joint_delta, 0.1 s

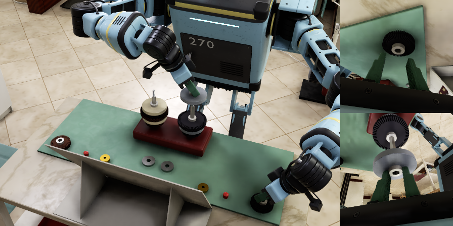R joints 121 22 -86 97 -57 78 -54, 408 17 1094, -31 39 -87, -79 -61 0, 24. L joints 102 39 -88 55 -64 89 -106, 574 293 917, -24 -44 -86, 87 -49 2, 40. Torso joints 449. Camera 1331 299 1819, -71 -28 -65, -36 93 0

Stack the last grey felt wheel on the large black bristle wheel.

R488503494508488489499476 L495498500496499497496500
